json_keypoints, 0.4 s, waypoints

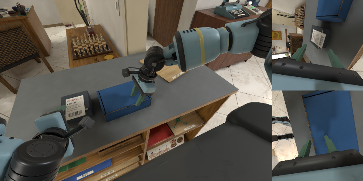R 478 -173 940, 6 32 -94, 100 -1 6, 46. L 435 94 1010, 81 -4 -58, -58 3 -81, 74. Base. Head -24 47. Camera 159 -33 1367, 62 -28 -73, -41 -91 0
{"right": {"points": [471.4, -211.8, 1052.9, 445.3, -172.8, 937.6, 511.3, -173.3, 941.5]}, "left": {"points": [337.9, 98.5, 1080.1, 407.9, 95.7, 971.9, 462.6, 92.4, 1048.0]}, "base": [0.0, 0.0, 0.000], "head": [-0.420, 0.820]}

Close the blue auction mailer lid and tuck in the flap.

{"right": {"points": [470.8, -212.3, 1047.9, 444.0, -173.5, 932.7, 510.0, -173.8, 936.2]}, "left": {"points": [337.9, 98.6, 1080.0, 407.9, 95.7, 971.9, 462.6, 92.5, 1048.0]}}
